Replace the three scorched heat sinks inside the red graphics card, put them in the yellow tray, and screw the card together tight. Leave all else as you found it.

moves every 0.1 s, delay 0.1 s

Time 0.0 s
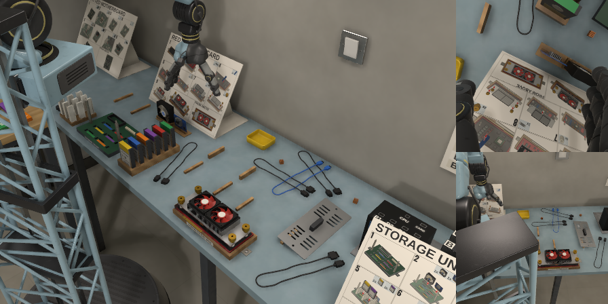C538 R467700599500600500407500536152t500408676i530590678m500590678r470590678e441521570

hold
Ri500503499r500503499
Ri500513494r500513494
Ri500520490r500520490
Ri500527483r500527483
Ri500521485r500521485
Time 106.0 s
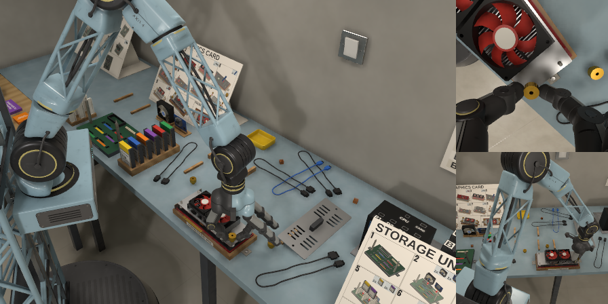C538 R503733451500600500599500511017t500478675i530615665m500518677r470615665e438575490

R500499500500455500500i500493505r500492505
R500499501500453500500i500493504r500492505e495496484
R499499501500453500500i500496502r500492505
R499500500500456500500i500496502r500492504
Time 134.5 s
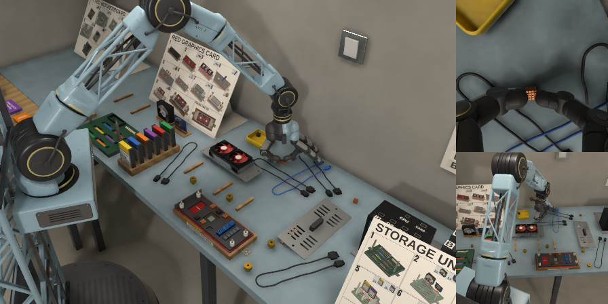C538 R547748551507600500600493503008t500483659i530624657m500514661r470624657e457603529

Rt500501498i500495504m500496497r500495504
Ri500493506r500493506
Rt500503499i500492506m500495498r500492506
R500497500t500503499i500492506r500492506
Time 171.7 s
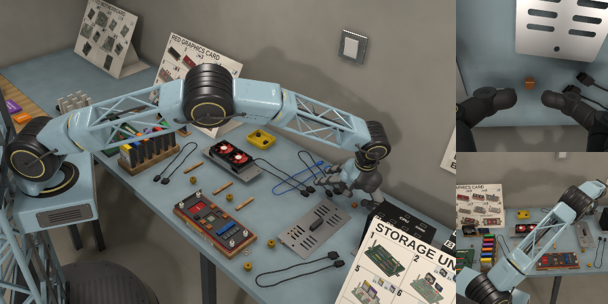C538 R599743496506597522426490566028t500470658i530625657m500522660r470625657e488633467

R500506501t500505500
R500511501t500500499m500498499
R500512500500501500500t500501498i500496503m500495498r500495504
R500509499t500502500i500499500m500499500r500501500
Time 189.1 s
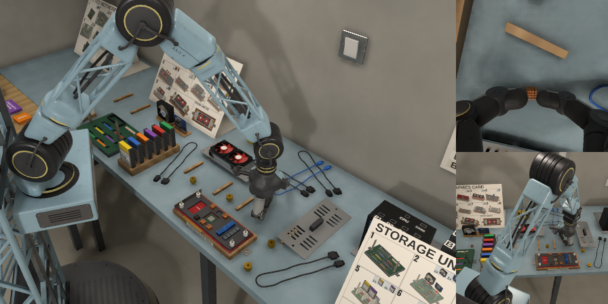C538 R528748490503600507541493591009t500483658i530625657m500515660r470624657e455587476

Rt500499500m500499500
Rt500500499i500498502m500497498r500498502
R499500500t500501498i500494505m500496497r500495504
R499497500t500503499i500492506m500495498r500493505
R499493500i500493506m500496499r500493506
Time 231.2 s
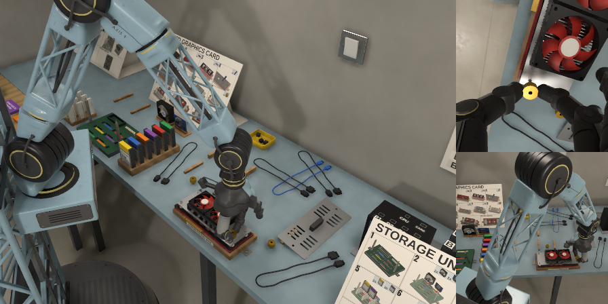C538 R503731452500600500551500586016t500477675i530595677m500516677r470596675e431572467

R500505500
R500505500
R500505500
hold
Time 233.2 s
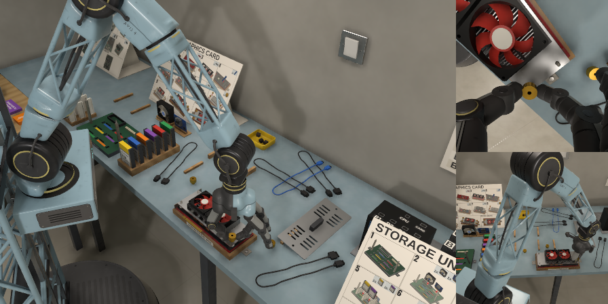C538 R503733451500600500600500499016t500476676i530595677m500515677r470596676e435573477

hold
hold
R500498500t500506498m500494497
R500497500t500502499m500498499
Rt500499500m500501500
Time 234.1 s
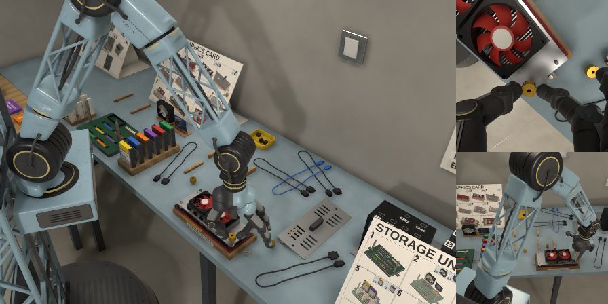C538 R504730451500600500600500500019t500474676i530595677m500517678r470595676e432572477

R517486503500471500500t500495500i500514493m500509500r500514493
R523492504500461500500i500517491r500518490
R524497504500456500500t500497500i500516490m500507500r500516490
R525505503500455500500t500499500i500513491r500513491
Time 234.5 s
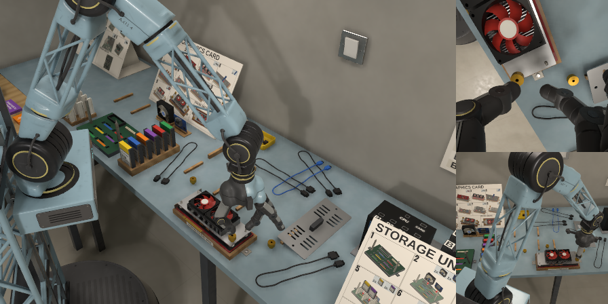C538 R510725452500600500593500537029t500471676i530606671m500523678r470606671e432572474

R526512504500456500500t500502500i500512490r500512490
R526517504500456500500i500510492r500509492
R525519504500456500500t500501500r500505496
R523519504500459500500e522517487
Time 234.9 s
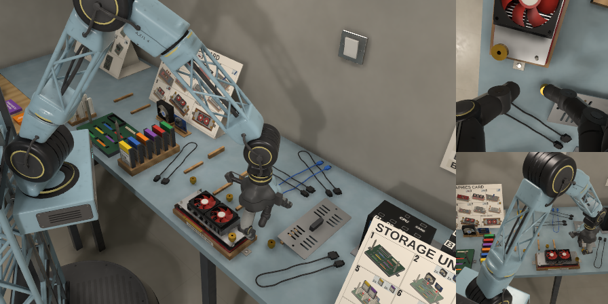C538 R522730454499600500543500590031t500471676i530621661m500526678r470619662e443579466

R520517504500464499500i500503497e519515494
R515512503500474499500r500505496e514510499
R509507501500483499500e509506499
R504503501500491500500i500503497r500502498
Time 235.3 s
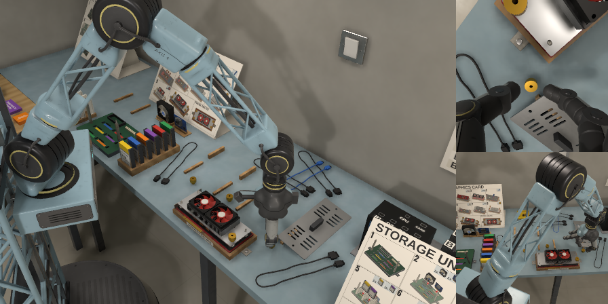C538 R529736455499600500500500600031t500471676i530623659m500526678r470623659e449584464

hold
Ri500504496
hold
R500501499
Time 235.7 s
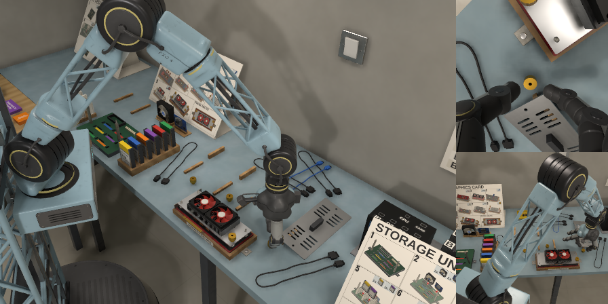C538 R530737455499600500492500600031t500471676i530622659m500526678r470625657e450585464

R500507499500500499500
R501513498
R501516499
R500515499
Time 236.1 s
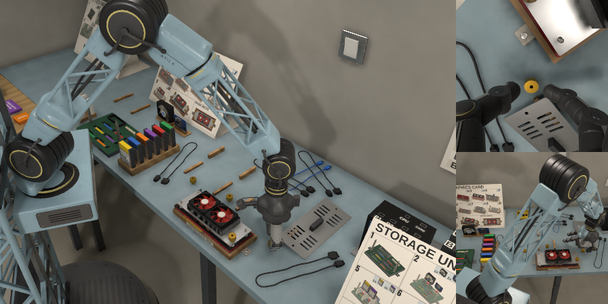C538 R531742455500600500492500600031t500471676i530622660m500526678r470625657e453587463

R499510500
hold
hold
Rt500502500i500503497m500499500
Rt500505500m500496500
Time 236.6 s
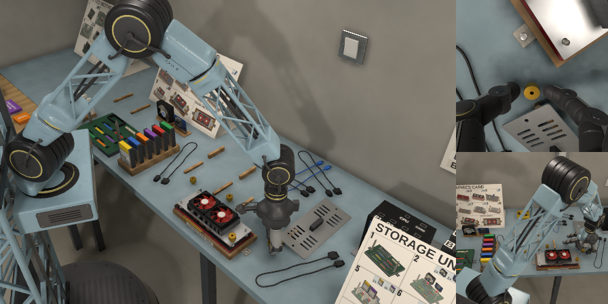C538 R530744455500600500492500600031t500472676i530622660m500526678r470625657e454588463

Rt500505500
Rt500505500m500496500
Rt500505500m500496500
Rt500505500m500496500
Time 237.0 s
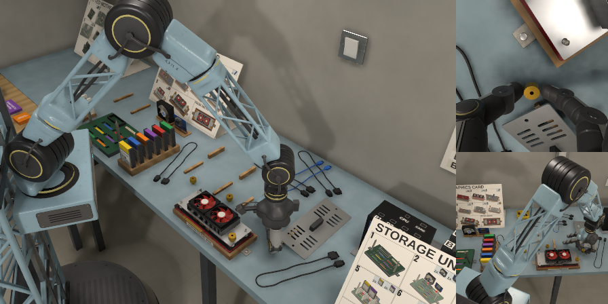C538 R530744455500600500492500600022t500477676i530621660m500522678r470625657e454588463

Rt500501500m500499500
Rt500503499i500502498m500495498r500497502
Rt500505498i500499501m500491497r500493506
Rt500507497i500495504m500489496r500493506
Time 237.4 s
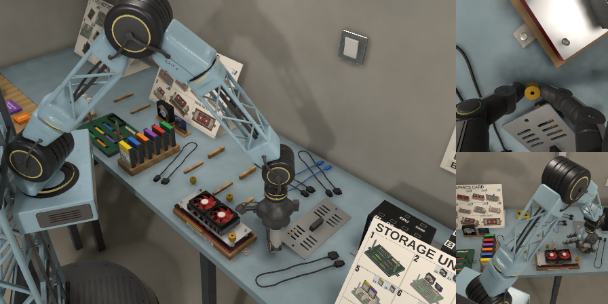C538 R530744455500600500492500600017t500479676i530620662m500519677r470622659e454588463

R500498500i500493506r500492506
R499491500t500508497i500492506m500489496r500492506
R496483501t500507498i500493505r500492506
R485476505500501499500i500496503r500492505
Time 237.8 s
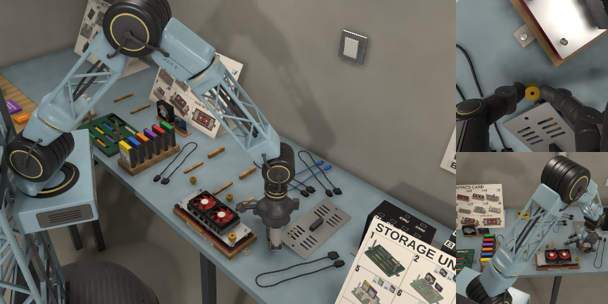C538 R530742455500600500492500600016t500480675i530611668m500519677r470613666e453587463

R472473509r500492505
R465471511r500492505
R466474510r500492505
R474481508
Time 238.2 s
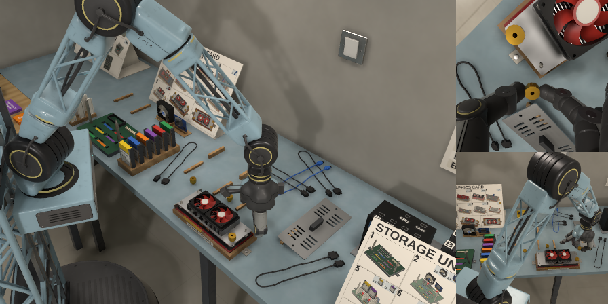C538 R517729459502600500493500600016t500480675i530609670m500519677r470602673e437575467

R482487506
R491494503
hold
hold
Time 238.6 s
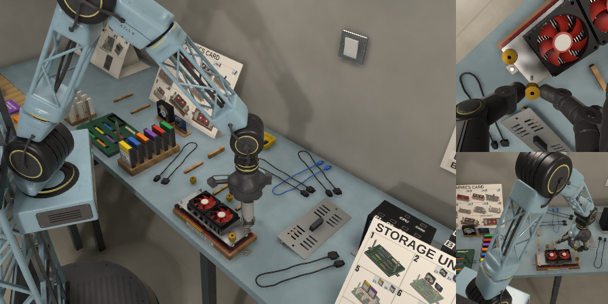C538 R512726460501600500493500600016t500480676i530609670m500519677r470599675e432572468

R500500500500500501500
hold
hold
hold
R500502500
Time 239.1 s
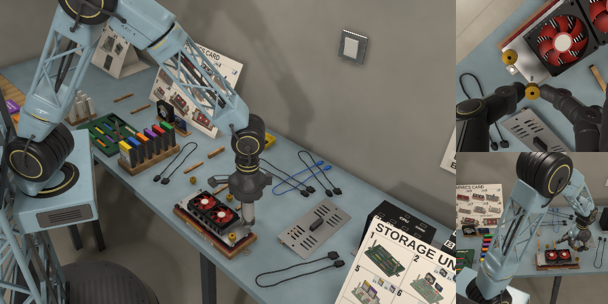C538 R512726460500600500493500600016t500480676i530609670m500519677r470599675e432572468

R500504500
R500505500
R500505500
R500505500
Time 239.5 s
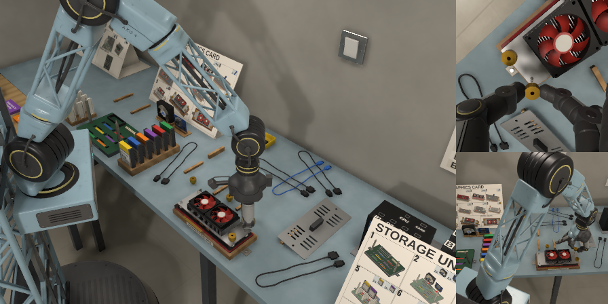C538 R512728460500600500493500600016t500480676i530609670m500519677r470599675e434573468

R501505500
R500505500
R500505500
R500504500
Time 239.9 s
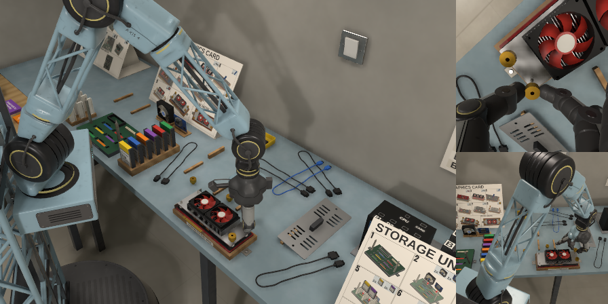C538 R512730460500600500493500600016t500480676i530609670m500519677r470599675e435574467

R500504500
R500505500
R500505500
R500505500
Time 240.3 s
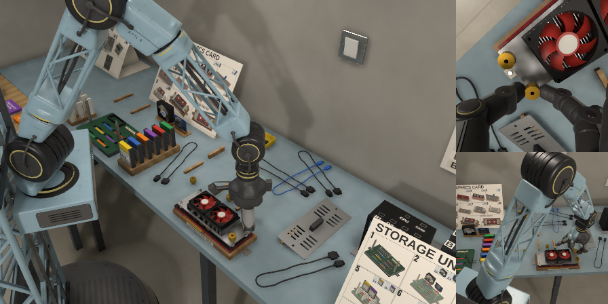C538 R512732460500600500493500600016t500480676i530609670m500519677r470599675e437575467

R500505500
hold
R500500500
hold
hold
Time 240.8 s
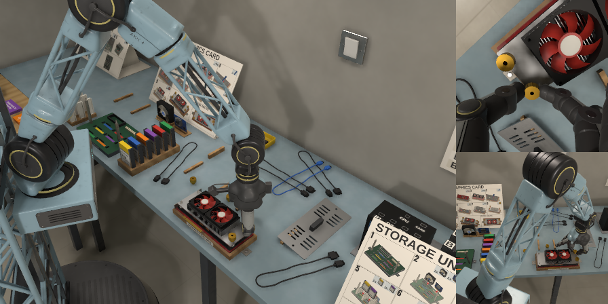C538 R512733460500600500493500600015t500480676i530609670m500518677r470599675e437575467

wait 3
R500501500500518500500
R500501500500536500500
R500501500500543500500
R500501500500544500500
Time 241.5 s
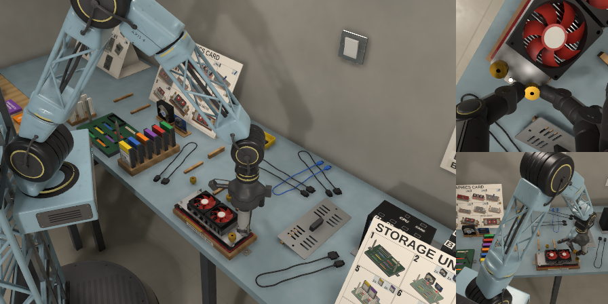C538 R512733460500600500534500594015t500480676i530609670m500518677r470599675e438575471

R500501500500544500500
R500501500500544500500
R500501500500544500500
R500500500500541500500
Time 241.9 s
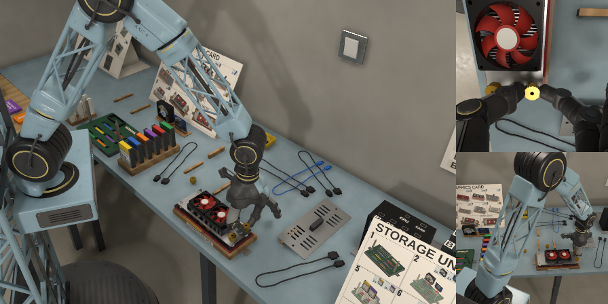C538 R512733460500600500584500555015t500480676i530609670m500518677r470599675e439575478

R500498500500526500500
R500497500i500499500m500490497
R500497500
hold
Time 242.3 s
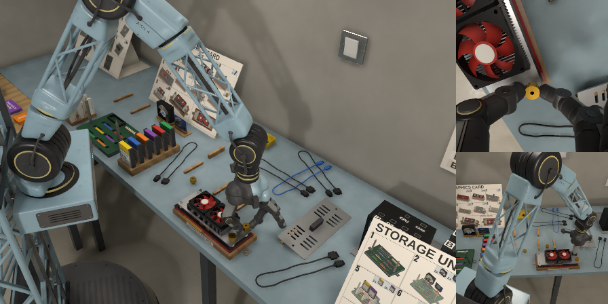C538 R512733460500600500594500534016t500480676i530607671m500519678r470599675e439576481

Rt500508497i500495503
Ri500493504
Rt500506498i500496502m500492497
Rt500502499i500502499m500497499
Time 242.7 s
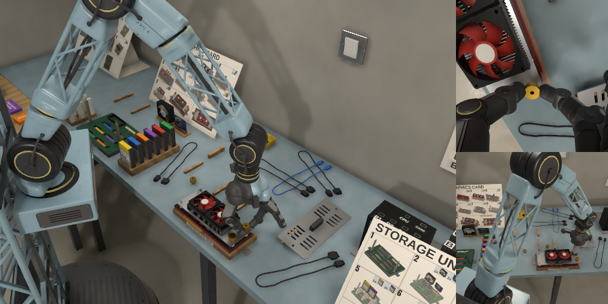C538 R512733460500600500594500535016t500480676i530602674m500519678r470599675e439575481

R500497500t500499500i500506497m500501500
hold
R500497500t500499500m500501500
R500493499t500499500m500501500
